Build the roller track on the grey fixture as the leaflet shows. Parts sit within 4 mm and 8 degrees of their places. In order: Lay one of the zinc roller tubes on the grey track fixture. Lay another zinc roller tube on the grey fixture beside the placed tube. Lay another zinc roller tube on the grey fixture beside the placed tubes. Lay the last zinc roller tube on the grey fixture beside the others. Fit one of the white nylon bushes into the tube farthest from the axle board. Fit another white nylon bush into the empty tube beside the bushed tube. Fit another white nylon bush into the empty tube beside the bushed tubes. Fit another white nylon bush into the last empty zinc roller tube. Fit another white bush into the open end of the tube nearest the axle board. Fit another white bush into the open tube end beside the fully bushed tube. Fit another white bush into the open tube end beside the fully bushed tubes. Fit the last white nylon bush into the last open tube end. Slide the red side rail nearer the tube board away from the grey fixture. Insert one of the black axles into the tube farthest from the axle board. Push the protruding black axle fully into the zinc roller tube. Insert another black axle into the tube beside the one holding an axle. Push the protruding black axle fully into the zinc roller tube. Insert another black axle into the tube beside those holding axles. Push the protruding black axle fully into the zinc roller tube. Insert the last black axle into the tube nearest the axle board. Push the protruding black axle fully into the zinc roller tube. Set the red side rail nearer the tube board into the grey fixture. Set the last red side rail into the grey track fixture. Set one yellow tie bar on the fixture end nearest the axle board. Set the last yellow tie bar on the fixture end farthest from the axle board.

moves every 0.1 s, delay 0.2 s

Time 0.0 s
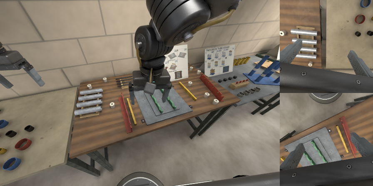C544 R508575313500600500401500489110e564475295 L385565324500600500401500488110e375490262 E494544

hold
R500498500 L500498500
R500492500e500492500 L500492500e500492500
R500484500e500484500 L500484500e500484500
R500477499e501478499 L501477500e501478500
R500474499e501477498 L501473499e502476499
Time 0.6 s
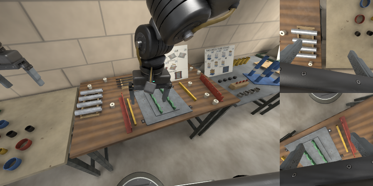C544 R508574313500600500401500489110e564475294 L385565324500600500401500488110e375490262 E494544

R500474500e501477498 L500473499e502476499
R501478500e501479499 L500478500e500478500
R500479500e500479500 L500480500e500479501
R500479500e500479500 L500480500e500479500
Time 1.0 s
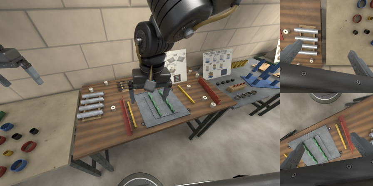C544 R507573313500600500401500489110e565475294 L385563324500600500401500488110e375489262 E494544

R500479500e500479500 L500479500e500479500
R500480500e500479501 L500479500e499479500
R500480500e500479501 L500480500e499479500
R500482500e499479502 L500482500e498480501
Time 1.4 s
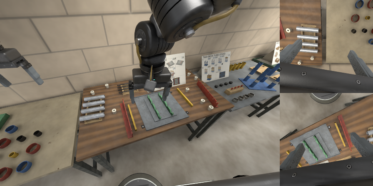C544 R507573313500600500401500489110e565475294 L385563324500600500401500488110e375489262 E494544

R500488500e498484503 L500488500e497485501
hold
hold
hold
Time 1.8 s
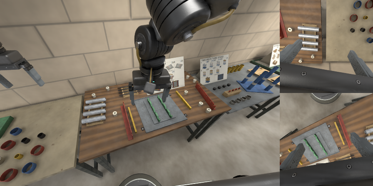C544 R507575313500600500401500488110e564476295 L385565324500600500401500488110e374490262 E494544

hold
hold
hold
B500500496
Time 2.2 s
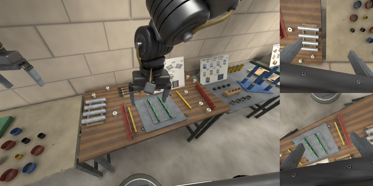C544 R507575313500600500401500489110e564475295 L385565324500600500401500488110e375490262 E494544

B500500488
B500500477
R502500500 L502500501 B500500467
R503500500 L503499501 B500500457
